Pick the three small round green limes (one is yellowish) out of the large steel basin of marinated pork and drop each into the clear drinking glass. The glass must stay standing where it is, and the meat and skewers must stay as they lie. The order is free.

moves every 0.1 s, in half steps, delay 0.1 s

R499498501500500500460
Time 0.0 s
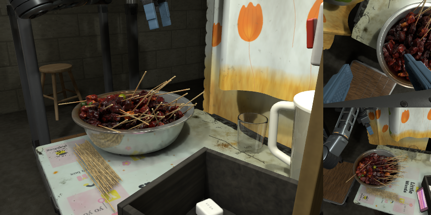C520 R498513486521598494463503407094e408489457

R497508497497506500460e490492502
R494522489496514499460e477480506
R493528485491522497460e475480506
R491526483489528497460e483492503
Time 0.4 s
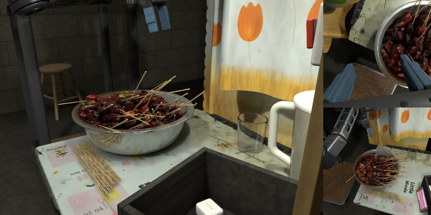C520 R497517484521597491456501410076e405487457

R493520485487534496460e490480502
R493518487487534496466e493460499
R493514487487534496500e500460500
R493514487487534496500e508480497
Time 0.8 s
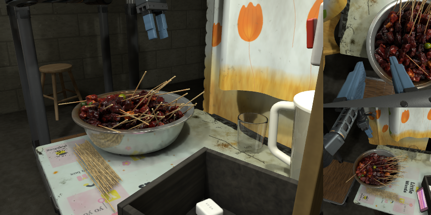C520 R495522481519595476435494424040e403482458

R494512489487534496500e516478496
R493514490487534496500e517460497
R491512489486534497500e520464494
R493508487486532497500e525468494
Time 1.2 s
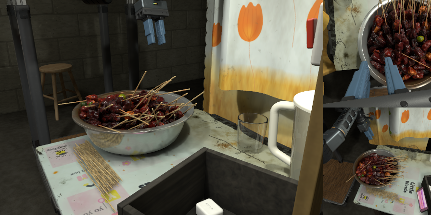C520 R494526477513591461416489447029e406474457

R494510489487534496500e530456495
R491510489489534497500e533448498
R490508490489534497500e537450500
R491506489487534496500e538464498
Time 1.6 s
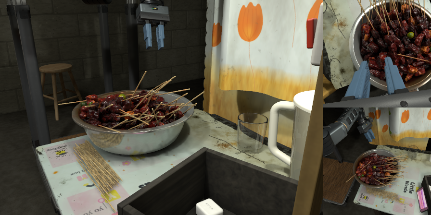C520 R492529475505588452406488468029e411466456

R493506487487534496500e541472498
R491506489487534499500e544468498
R490504487487532499500e540474500
R490504487487532496500e540480502
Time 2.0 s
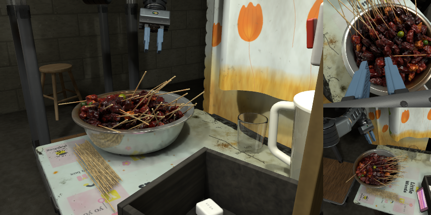C520 R491531472494582444401488494029e420459456

R490504487487534496500e541472504
R490502487489534497500e537478502
R490500485487534496500e533496501
R490502485487534496500e533496501
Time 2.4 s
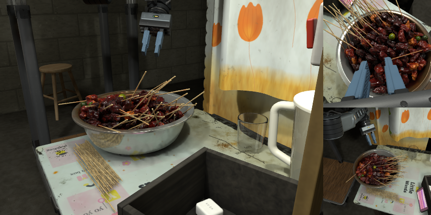C520 R488532468481577439402492520029e429454457

R490502487489534497500e537484505
R490502487487534499500e535484504
R490502485486534497500e533492504
R490504485487534496500e530482507
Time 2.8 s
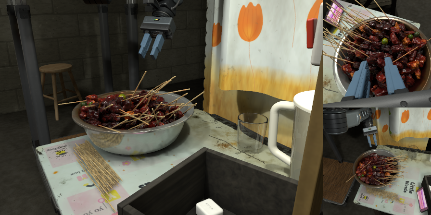C520 R487533465467572439411497545029e436452457

R489504483487534496500e527486507
R489504483487534496500e517504500
R489508483489534497500e513516496
R489510480489534497500e516510498
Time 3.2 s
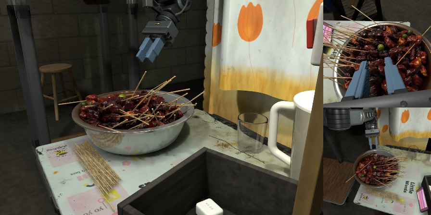C520 R484535461453567442425505566029e441450458

R487512476489530497500e518492504
R486512472491524497500e514490506
R490510479494514497500e504500501
Re499506499
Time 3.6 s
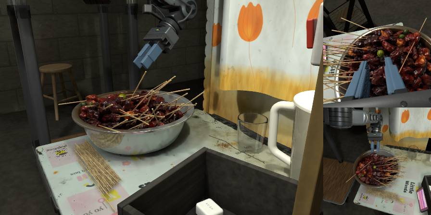C520 R482538455443564448441511580029e444450458

R499498499
R499496501500500500500
R499496501
R486504492
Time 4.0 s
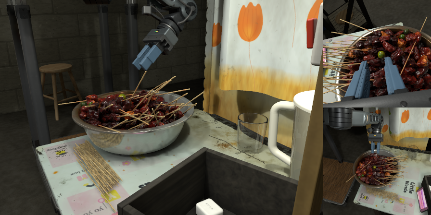C520 R481539455443564449441512580029e444451458

R464516479
R449530472
R445538468
R452538472e466516495
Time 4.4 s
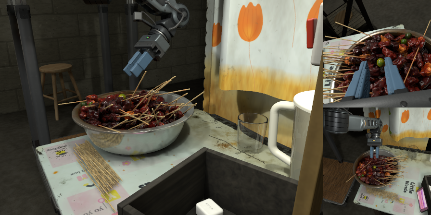C520 R473544450443564449441512580029e438452457

R463534478
R479524487
hold
R499498501
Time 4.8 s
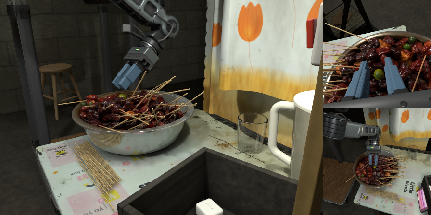C520 R467551445443564449441512580029e432456456

hold
R499496501
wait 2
R500494503
hold
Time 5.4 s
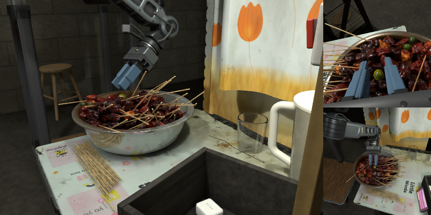C520 R467551445443564449441512580029e432456456

R499494501
R499496501
hold
R500500500
R501514496499500501500
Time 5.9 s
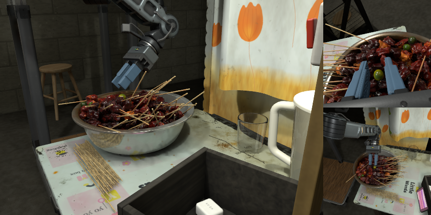C520 R467550446443564448441512580029e432456456

R501524493
R501524496
R500518497
R500512500
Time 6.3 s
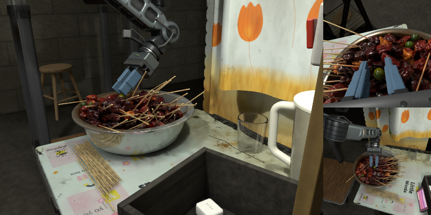C520 R467555444442563448441512580029e433460455

R501506501
hold
hold
R499496501500500500497
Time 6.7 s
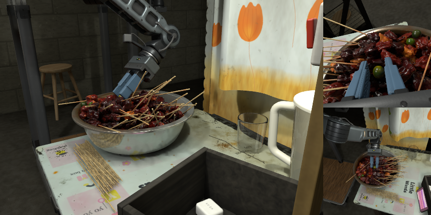C520 R467557444442563448441512580029e434462455

hold
hold
hold
R499498501500500500497
hold
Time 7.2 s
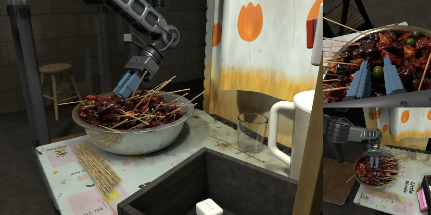C520 R467557444442563448441512580023e434462455

R499498501500500500497
hold
R499496501500500500497
hold
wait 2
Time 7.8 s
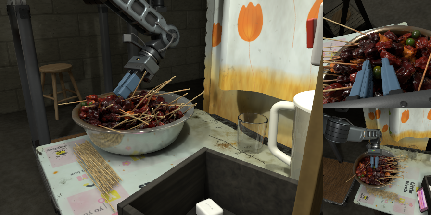C520 R467557444442563448441512580020e434462455

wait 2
R501480501
R503462500e501468507
R508444500500496500500
R520434497500490500500
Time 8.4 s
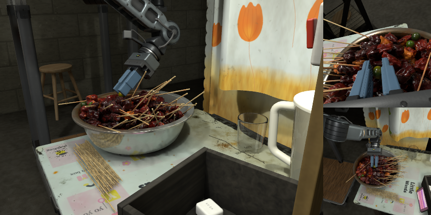C520 R467553444442563448441512580020e433458456

R538438493500478500500
R558450490500468500500
R568466488501464499500
R566480487501464499500e510496501
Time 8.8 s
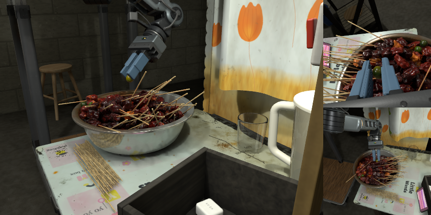C520 R476541442451564440430512570020e435449458

R562488488500464497500e501516496
R558490490499464499500e499512496
R555492490500462500500e491514494
R555492490501462499500e489522494
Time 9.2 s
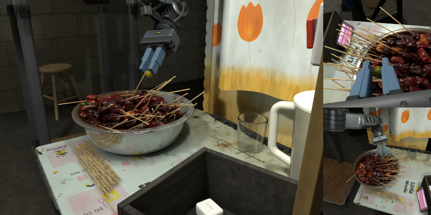C520 R490539439469565430413512549020e436449458

R554494491501464499500e486514494
R552496492501464499500e483516495
R552494492500462497500e476524493
R551496491500462497500e479514496
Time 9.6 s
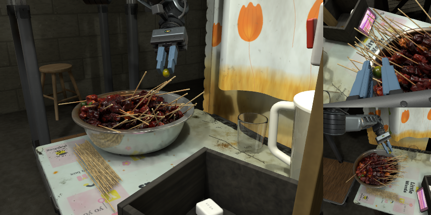C520 R502538437490566425403511523020e433453457

R549498492501462499500e489504500
R549498492500464500500
R549498492500464497500
R549500492500462497500
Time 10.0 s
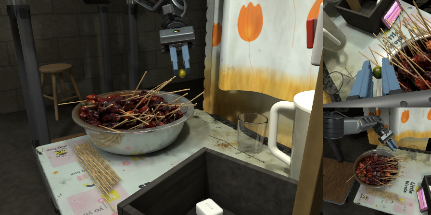C520 R514538435514566426401512493020e430454457

R549502492501462499500
R549504492501462499500
R548504494501464499500
R549506492501464499500
